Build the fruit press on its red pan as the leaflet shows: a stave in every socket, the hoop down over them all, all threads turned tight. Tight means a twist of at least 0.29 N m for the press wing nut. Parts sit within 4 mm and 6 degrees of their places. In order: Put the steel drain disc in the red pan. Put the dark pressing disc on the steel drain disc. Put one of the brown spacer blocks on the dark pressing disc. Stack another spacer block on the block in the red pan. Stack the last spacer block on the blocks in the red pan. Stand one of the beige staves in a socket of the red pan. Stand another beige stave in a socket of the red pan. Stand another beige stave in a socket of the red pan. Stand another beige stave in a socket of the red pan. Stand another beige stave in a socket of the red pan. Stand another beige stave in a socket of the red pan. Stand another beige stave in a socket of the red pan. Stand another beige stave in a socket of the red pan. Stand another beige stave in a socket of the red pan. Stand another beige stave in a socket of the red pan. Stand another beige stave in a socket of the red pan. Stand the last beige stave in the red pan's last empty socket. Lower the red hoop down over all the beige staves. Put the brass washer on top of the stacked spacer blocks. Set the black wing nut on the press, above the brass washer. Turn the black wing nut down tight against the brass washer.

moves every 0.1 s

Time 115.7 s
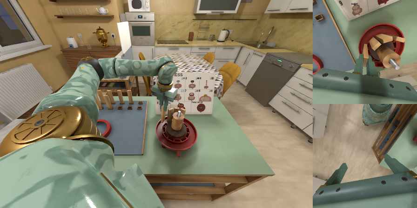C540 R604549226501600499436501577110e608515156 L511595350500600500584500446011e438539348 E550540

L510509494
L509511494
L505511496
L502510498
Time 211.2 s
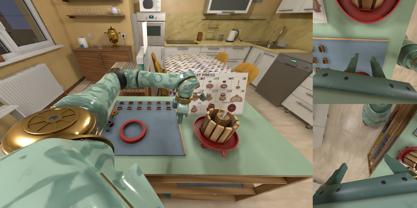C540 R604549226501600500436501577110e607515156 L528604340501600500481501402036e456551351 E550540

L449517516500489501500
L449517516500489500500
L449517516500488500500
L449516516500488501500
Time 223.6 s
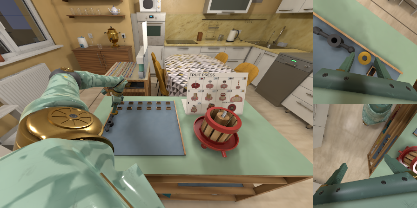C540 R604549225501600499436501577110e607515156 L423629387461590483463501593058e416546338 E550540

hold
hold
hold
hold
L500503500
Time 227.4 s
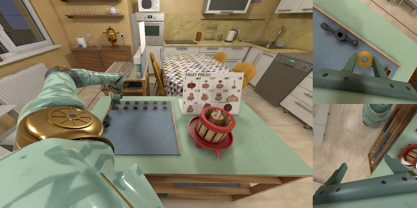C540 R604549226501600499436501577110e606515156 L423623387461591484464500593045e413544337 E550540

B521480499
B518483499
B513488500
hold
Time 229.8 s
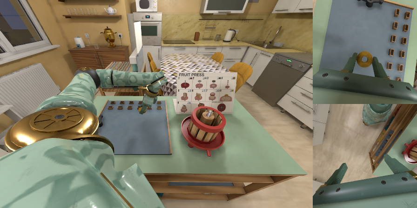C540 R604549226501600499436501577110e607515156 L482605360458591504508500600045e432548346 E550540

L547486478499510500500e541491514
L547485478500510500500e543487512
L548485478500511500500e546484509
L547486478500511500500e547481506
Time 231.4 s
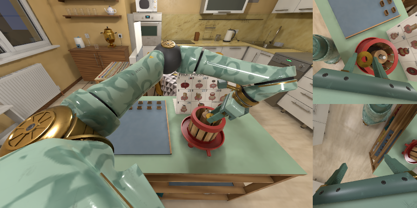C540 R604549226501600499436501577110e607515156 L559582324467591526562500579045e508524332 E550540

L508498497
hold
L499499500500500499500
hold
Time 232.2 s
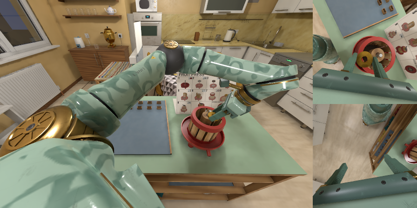C540 R604549225501600499436501577110e607515156 L562582327467591526563500578045e510524331 E550540

L508504533
L508504531
L506505525500500499500
L503506514
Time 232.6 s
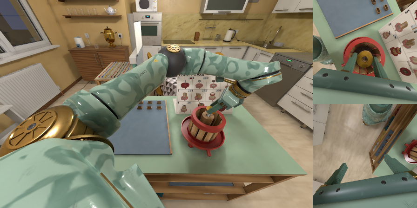C540 R604549225501600499436501577110e607515156 L565585339467591525562501578045e511526331 E550540

L501508506
L500510502
L500511500
L500511500
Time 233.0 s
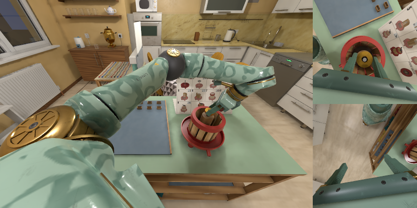C540 R604549225501600499436501577110e607515156 L565590340468591526562500578045e511529331 E550540

L499512500
L499511500
L499509500
L498505500
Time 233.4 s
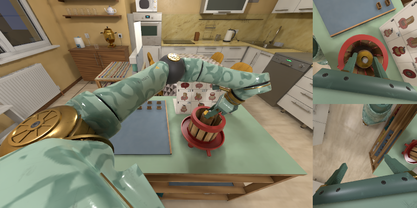C540 R604549225501600499436501577110e607515156 L565594340468591526563500578045e511532331 E550540

hold
hold
L499500500500500500525
hold
hold
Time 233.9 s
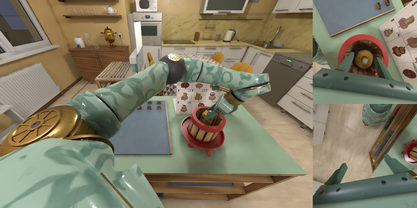C540 R604549225501600499436501577110e607515156 L565594340468591526562500578070e512533331 E550540

hold
L499499499
hold
hold
hold
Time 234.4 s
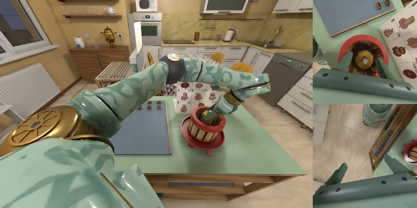C540 R604549225501600499436501577110e607515156 L565594340468591526563500578070e511533332 E550540

L499493500
L495487500500501500500
L481484502498503500500
L466486504497504499500
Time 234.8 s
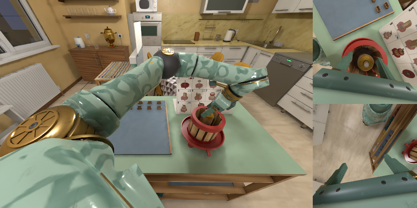C540 R604549225501600500436501577110e607515156 L560589341469592525565501576070e507529334 E550540

L455495506496506499500
L449504506495507499500
L447509506495507499500
L446511506495507499500
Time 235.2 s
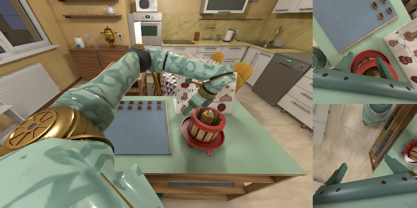C540 R604549225501600500436501577110e607515156 L538591344474594523573504569070e485529346 E550540

L446513506495507499500
L447513506495507499482
L447514506495507500500
L447514506495507500500
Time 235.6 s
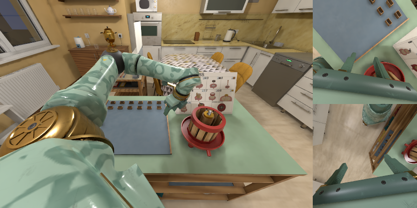C540 R604549225501600500436501577110e607515156 L515597347478596518580507560052e460532351 E550540

L447514506495507499500
L447513506496507498500
L447513506496507499500
L448513506496507499500
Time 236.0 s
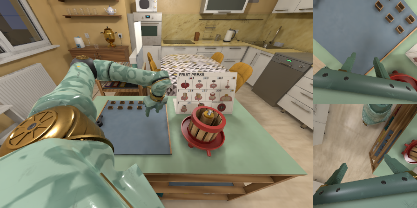C540 R604549225501600500436501577110e607515156 L492603350483597514586508550052e433538346 E550540

L448513506496507498500
L447513506496507498500
L447513505497507499500
L448513505497507499500
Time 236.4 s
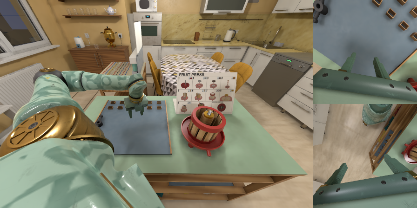C540 R604549225501600500436501577110e607515156 L469609353487599511592508540052e409544332 E550540

L448512506497507498500
L448513506497507498500
L448513506497507498500
L448513506497507498500e477503462
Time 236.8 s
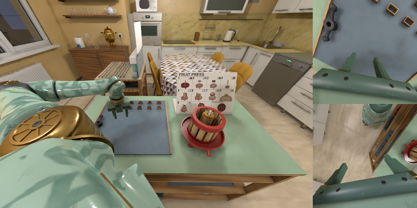C540 R604549226501600499436501577110e607515156 L447615356492599507596506529052e394546314 E550540

L448512506497508498500e481503464
L448513505497508497500e486501469
L448513506497507497500e489501473
L450512506498507498500e493502480
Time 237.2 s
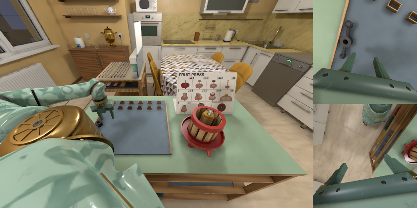C540 R604549225501600500436501577110e607515156 L424620359497600502598503518052e387547300 E550540

L452511505498507498500
L457510505498506498500
L469507503499505498500
L482504502
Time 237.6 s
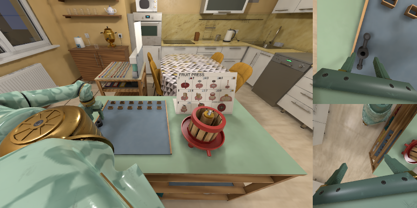C540 R604549225501600499436501577110e608515156 L408624361501600500600499509052e385547296 E550540

L492502501500501500500
L497500500
hold
hold
hold
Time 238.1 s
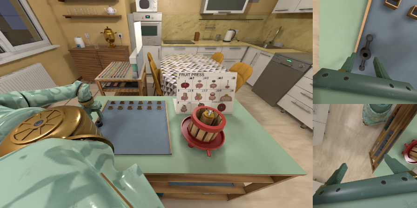C540 R604549225501600499436501577110e607515156 L406625361500600500600500509052e385547295 E550540

hold
L501500500
hold
L501500500
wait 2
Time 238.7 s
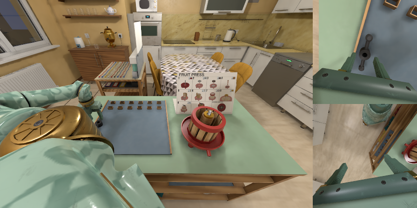C540 R604549225501600499436501577110e607515156 L407625361500600500600500509052e385547296 E550540

hold
L500506499
L500513497
L500519497500499500500e501511500
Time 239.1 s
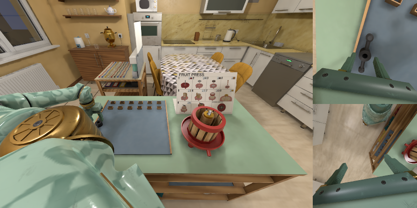C540 R604549225501600499436501577110e607515156 L407629360500600500600500509052e385548296 E550540

L501523498
L501519499
L500513500
L500506499
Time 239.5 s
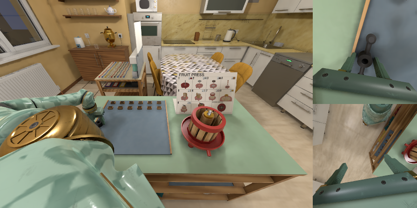C540 R604549226501600500436501577110e607515156 L407636360500600500600500510052e386552297 E550540

hold
L500502499500500500460
L500502499500500500460
L501501500500500499460
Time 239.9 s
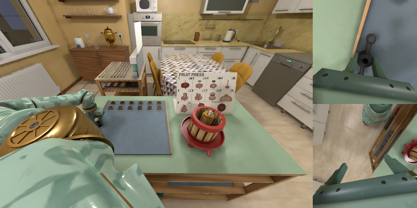C540 R604549226501600500436501577110e608515157 L407636360499600500600501509039e386552297 E550540

L501501500499500499490
L501501500500500499490
L501501500500500499490
hold
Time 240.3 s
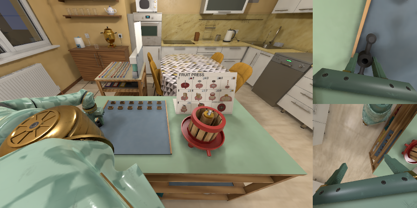C540 R604549226501600499436501577110e607515156 L407636360500600500600500510040e386552297 E550540

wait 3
L501495500
L504487500500501500500
L516479499500504500500e499492500
L531475497500508500500e500492503
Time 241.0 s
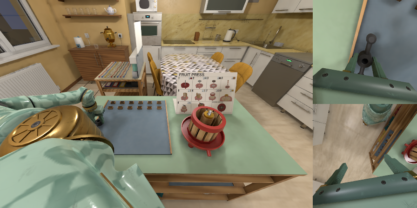C540 R604549225501600499436501577110e608515156 L410631360500600500600500507040e386550296 E550540

L543476496500511500500e502491509
L550479495500512500500e505493516
L552481495500513500500e507494520
L552482495499513499500e509496523
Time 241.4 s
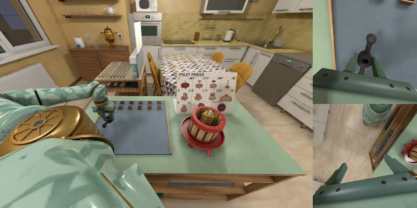C540 R604549226501600499436501577110e608515156 L431622358499600500599501489040e388547303 E550540

L553482495499513499500e512497527
L553481495500513500500e515497530
L553480495500513500500e519496533
L553481495500513499500e522497534
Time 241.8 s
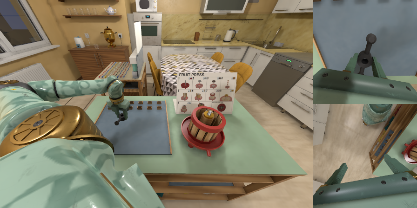C540 R604549226501600499436501577110e608515156 L454615355500600500595500470040e395545316 E550540

L553482495500513499500e526497535
L552481495500513500500
L552481495500514500500
L553481495500514499500
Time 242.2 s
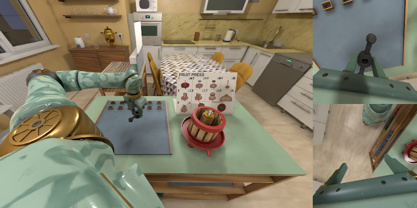C540 R604549226501600499436501577110e608515156 L477607353499600500587501451040e408543332 E550540

L552481495500513499500
L552481495500513500500
L552481495500513500500
L553481495500513499500
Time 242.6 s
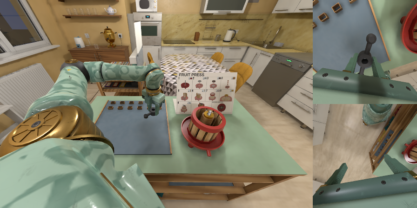C540 R604549226501600499436501577110e607515156 L500600350499600500575501434040e428540344 E550540

L552480494500513499500
L552480494500513499500e549485513
L552481495500513499500
L552481495501513499500
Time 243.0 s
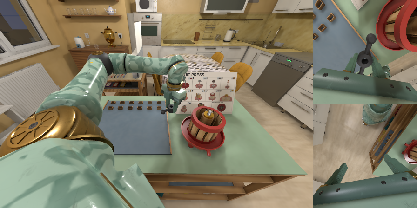C540 R604549226501600499436501577110e607515156 L523592348499600499561500420040e451534350 E550540

L551481495501513499500
L551481495500513499500
L548482496500512499500
L543483496501511499500
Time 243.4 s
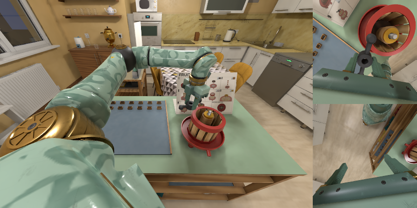C540 R604549226501600499436501577110e607515156 L545585345499600499544500410040e473529349 E550540

L531487498501508499500
L518492499500504499500
L507496500500502499500
hold
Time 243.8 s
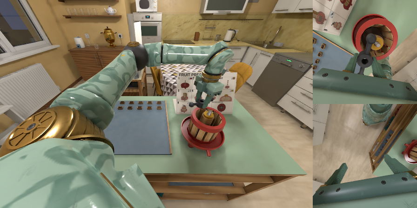C540 R604549226501600499436501577110e607515156 L555581344500600499536500407040e482527347 E550540

L500498501
hold
hold
hold
hold
